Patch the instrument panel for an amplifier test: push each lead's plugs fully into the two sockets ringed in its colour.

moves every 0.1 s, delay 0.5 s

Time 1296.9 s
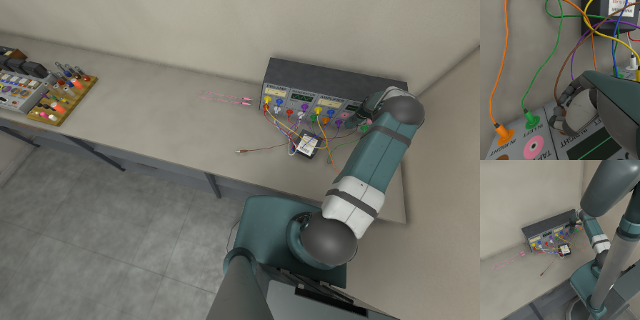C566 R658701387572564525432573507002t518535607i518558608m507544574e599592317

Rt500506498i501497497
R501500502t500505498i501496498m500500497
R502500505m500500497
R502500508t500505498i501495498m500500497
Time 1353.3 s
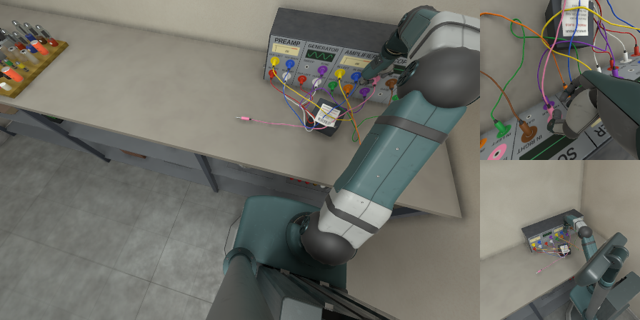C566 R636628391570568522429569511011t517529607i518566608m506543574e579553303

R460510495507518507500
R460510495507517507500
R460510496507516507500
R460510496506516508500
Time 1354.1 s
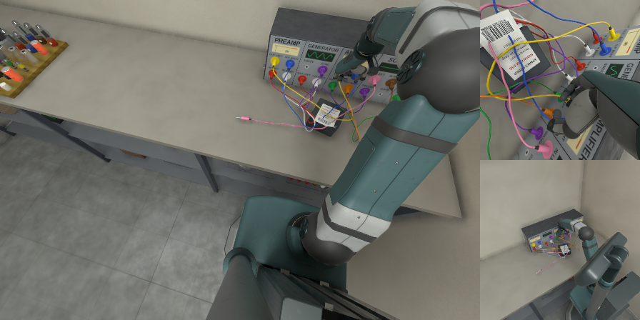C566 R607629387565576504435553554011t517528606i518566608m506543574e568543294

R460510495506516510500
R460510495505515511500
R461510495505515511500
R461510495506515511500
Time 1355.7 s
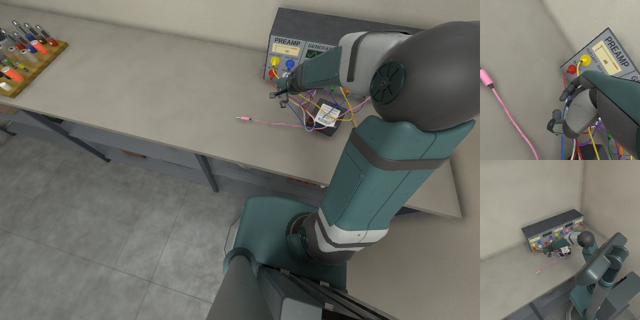C566 R542646377502600498492503600012t517528606i518566608m506543574e551535283

R477507495501506509500
hold
hold
R499500500500500500500
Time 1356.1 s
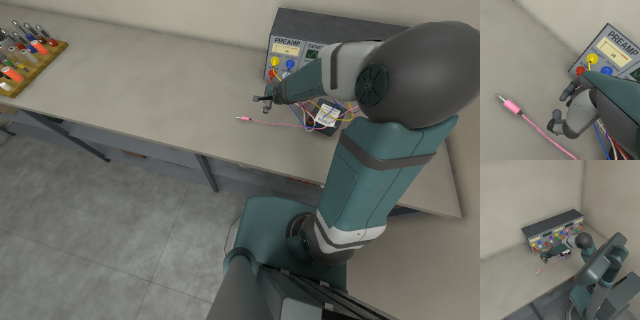C566 R525651375480598503510500599012t517528606i518566608m506543574e547536284

R497500500
R487502498500497500500
R477506496500494500500
R478516496500495500500
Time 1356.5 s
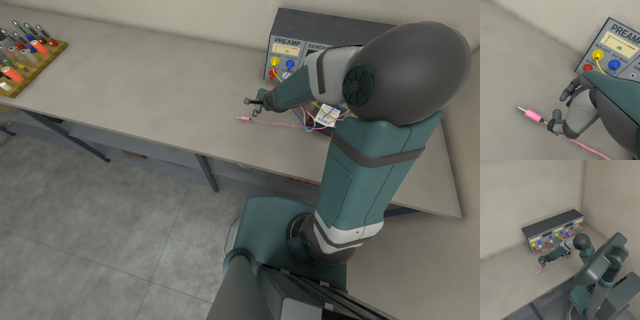C566 R517653373469595506518500598012t517528606i518566608m506543574e544537286

R486524498500497500500
R494526499
R498523499
R500519499
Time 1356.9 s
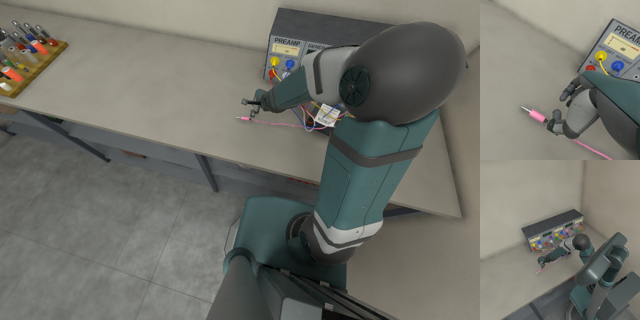C566 R514654373469595505515500599012t517528606i518566608m506543574e543537286

R500515500
R500511500
R500508500
hold
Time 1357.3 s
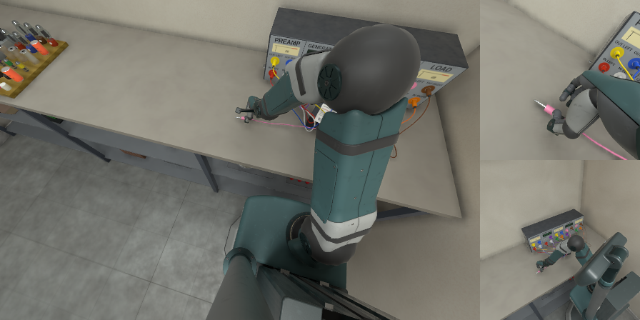C566 R509663372469595503511500599012t517528606i518566608m506543574e539541292

hold
R501500500
hold
R500500500
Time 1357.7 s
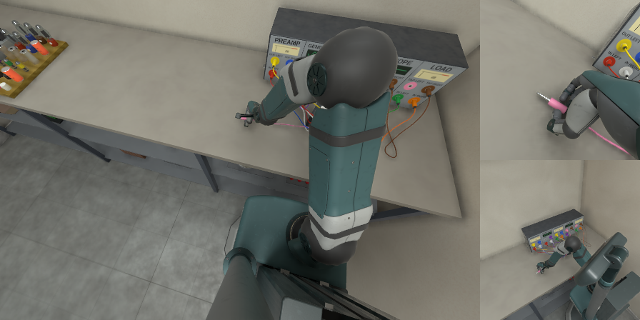C566 R509669372469595503511500599012t517528606i518566608m506543574e538544297

hold
Rt500505500i500495500
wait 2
Ri500495500
Ri500495500
Rt500498500i500499500
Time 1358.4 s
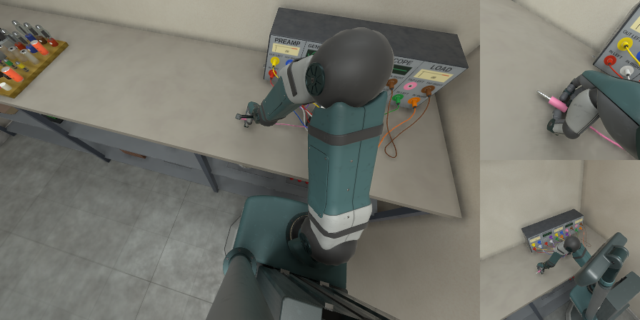C566 R509670372469595503511500599012t517528606i518566608m506543574e538545298

Rt501503498i501495497m500500498
Rt501510494i502490493m500500497
Rt502515492i503486491m500500497
Rm500500497
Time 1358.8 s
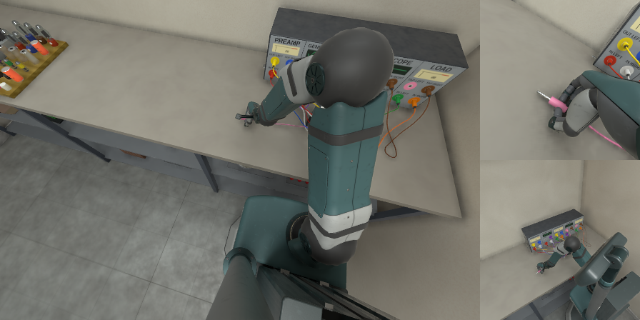C566 R509670372469595504511500599005t517533606i518561608m506543574e538545298

Rt502515493i503485492m500500497
Rm500500497
Rm500500497
Rm500500497
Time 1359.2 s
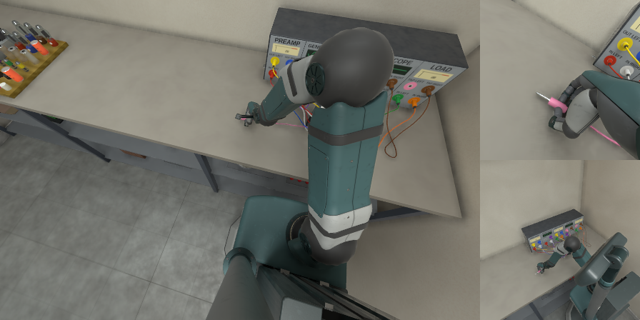C566 R509670372469595503511500599002t518534605i518558607m506543573e538545298

hold
R500496500m500500497
R500490500
R500483500
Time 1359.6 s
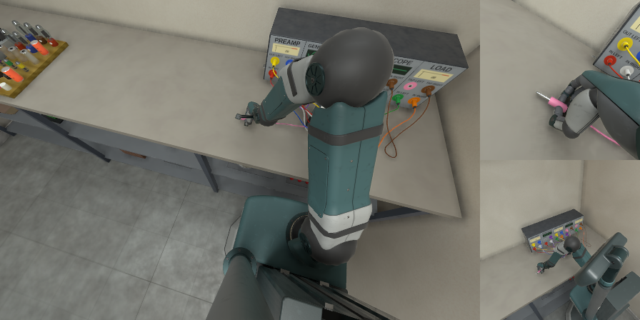C566 R509670372469595503511500599001t518535605i519558607m506544569e538545298

R501479500m500501498
R502473501499501500500
R503468503498502501500
R504462505497503501500
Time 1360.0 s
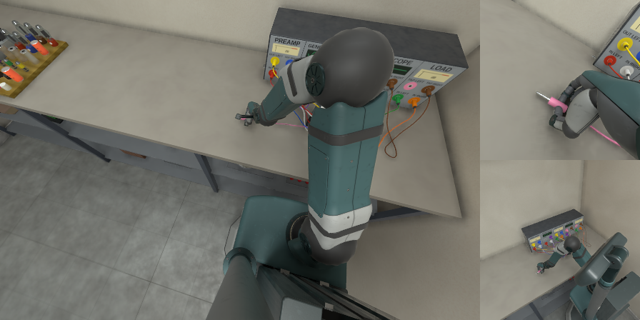C566 R509669372469595503511500599001t518535606i519558608m506544565e538544297

R506457507497504501500
R507453509496505501500
R508452509496505502500
R509452509496506502500
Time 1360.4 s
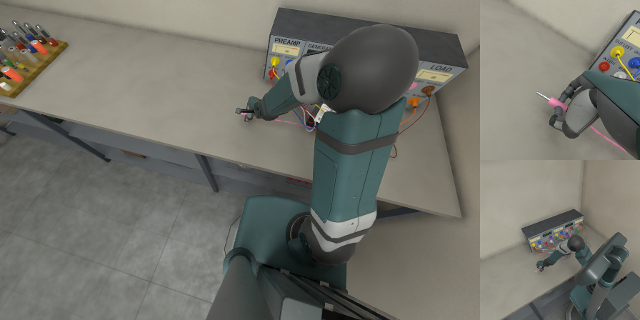C566 R509661372469595503512500599002t518535606i518558608m506544563e540540291

R512453509496506502500
R514453509496506501500
R517454508496507501500
R520455506496508502500
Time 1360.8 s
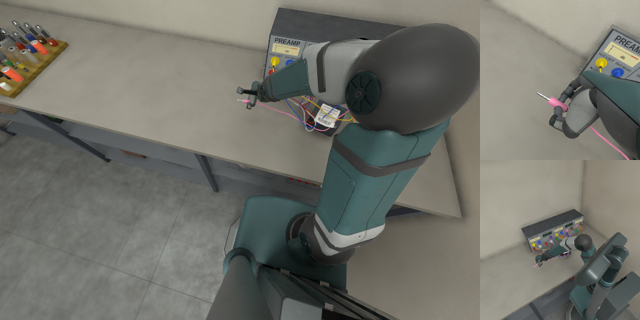C566 R511643375467595501517505598002t518535606i518558608m506545563e543535281

R523457505496508502500
R527458504497509501500
R530460503496510502500
R532461502496510502500
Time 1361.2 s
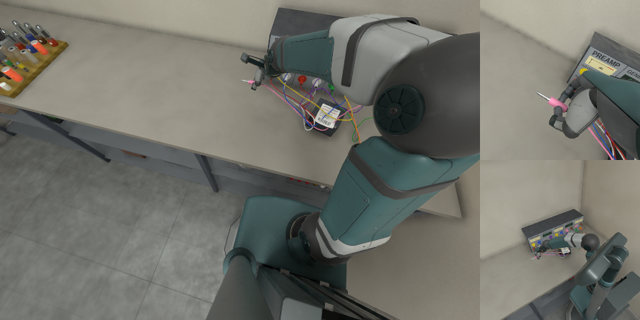C566 R516623378465594499526511596002t518535606i518558608m506545563e547532273

R534463502496510501500
R536464501497511501500
R536465500497511502500
R536465500497511502500
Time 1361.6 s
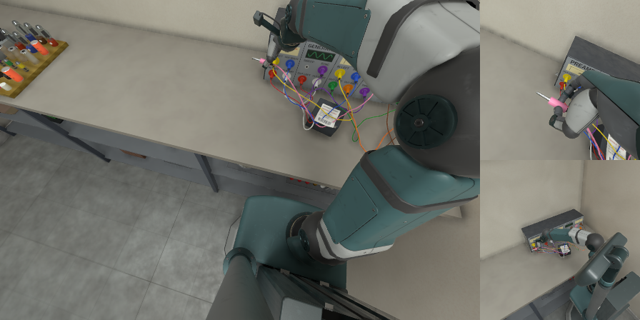C566 R525604381463593498537517591002t518535606i518558608m506545563e549530269

R537465501496511502500
R529473501497509501500
R515487500
R505497499
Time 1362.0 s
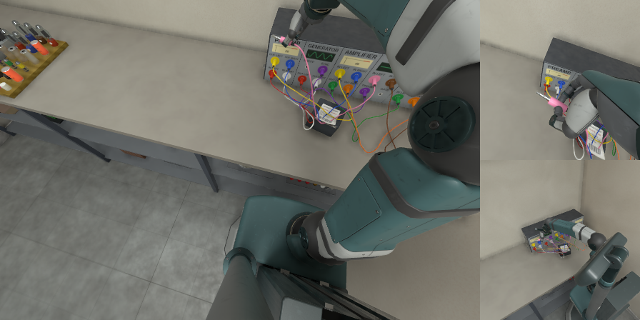C566 R540586381459591500552523582002t518535606i518558608m506545563e552530267

hold
hold
hold
R510507491498502500500
